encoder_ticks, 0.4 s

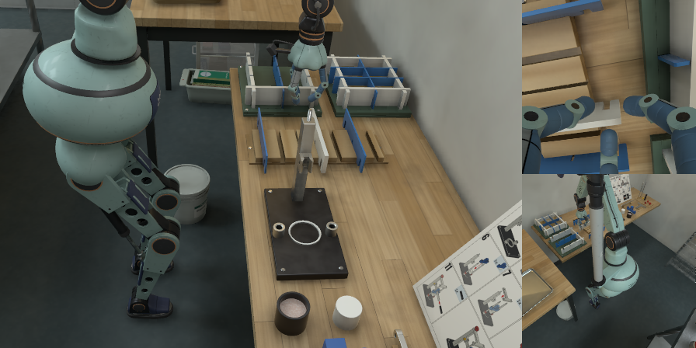R joints 11 30 109 0 35 -59, 441 -98 885, -3 -2 -100, 66 75 -4, 33, tips 0 -24 147, 21 12 147, -21 12 147. Torso joints 280. Base. Camera 155 -1203 1556, 14 76 -64, 99 -12 7
2175,2386,3286,2044,2448,1375,33,0,-24,147,21,12,147,-21,12,147,280,0,0,2048

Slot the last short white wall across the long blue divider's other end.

2250,2432,3196,2075,2488,1611,32,0,-24,147,21,12,147,-21,12,147,280,0,0,2048
